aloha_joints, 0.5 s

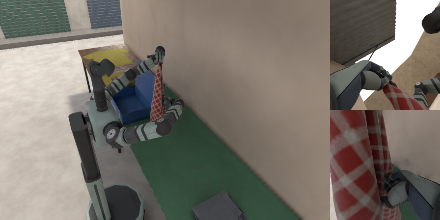R joints 124 38 60 96 4 -47 -15, 456 0 459, -61 55 -58, 67 74 -1, 26, tips 12 20 104, 18 59 105, 4 59 105, -10 59 102. L joints 112 18 105 44 -38 -81 -23, 450 23 763, -37 -80 -48, 20 43 -88, 0, tips 12 -44 101, 20 -44 104, 3 -48 105, -11 -42 102. Torso joints 838. Base. Camera -94 -1123 1330, 37 71 -59, 89 -45 2
[1.958, 0.321, 1.827, 0.773, -0.662, -1.411, -0.393, 0.00, 0.012, -0.044, 0.101, 0.020, -0.044, 0.104, 0.003, -0.048, 0.105, -0.011, -0.042, 0.102, 2.159, 0.657, 1.040, 1.676, 0.062, -0.812, -0.258, 0.33, 0.012, 0.020, 0.104, 0.018, 0.059, 0.105, 0.004, 0.059, 0.105, -0.010, 0.059, 0.102, 0.838, 0.000, 0.000, 0.000]

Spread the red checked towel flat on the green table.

[1.958, 0.321, 1.828, 0.773, -0.662, -1.412, -0.393, 0.00, 0.016, -0.061, 0.091, 0.017, -0.032, 0.098, 0.004, -0.040, 0.101, -0.011, -0.042, 0.102, 2.165, 0.656, 1.046, 1.710, 0.063, -0.780, -0.247, 0.02, 0.014, 0.039, 0.099, 0.018, 0.049, 0.103, 0.004, 0.054, 0.104, -0.010, 0.053, 0.102, 0.838, 0.000, 0.000, 0.000]
